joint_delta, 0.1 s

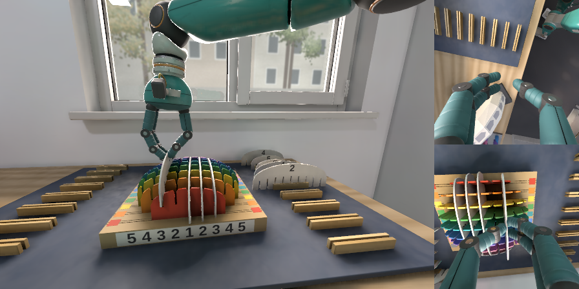R joints 121 9 -74 59 96 -88 -34, 476 186 138, -4 8 -100, -34 94 9, 0, tips 0 -8 145, 12 8 146, -12 7 147. L joints 126 143 -80 130 -68 104 -138, 243 477 259, 5 2 -100, -90 -44 -6, 20, tips 0 19 145, 12 -18 147, -12 -18 147. Torso joints 399. Base. Head 12 12. Camera 189 19 219, 96 20 -21, 21 -98 0

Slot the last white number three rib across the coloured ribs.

R494498498500496504500500t500507497i500494498m500493497 L500500500500500500500501t500500500i500500500m500500500 B500500500
